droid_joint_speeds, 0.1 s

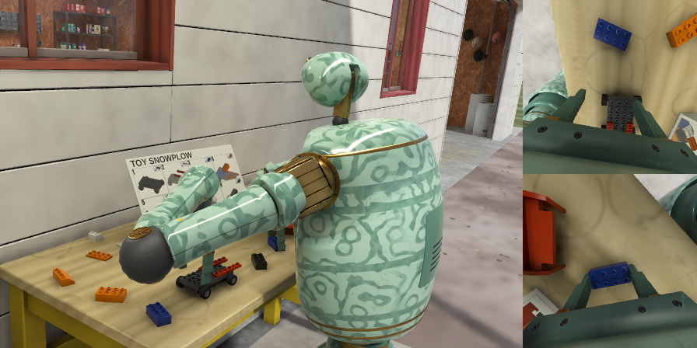R joints 82 46 -91 133 113 -119 -104, 346 -191 18, -10 -14 -99, -78 63 -1, 63. L joints 69 59 -63 142 120 -126 13, 355 225 78, 1 -1 -100, 95 -32 1, 83. Torso joints 215. Base. Camera -250 1097 590, 44 -86 -25, -88 -47 8

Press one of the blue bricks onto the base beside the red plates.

[0.00, 0.00, 0.01, -0.02, 0.00, 0.00, -0.02, 0.55, -0.52, 0.78, 0.54, -0.23, -0.18, 0.58, -1.65, 0.24, -0.001, 0.000, 0.000, 0.00]
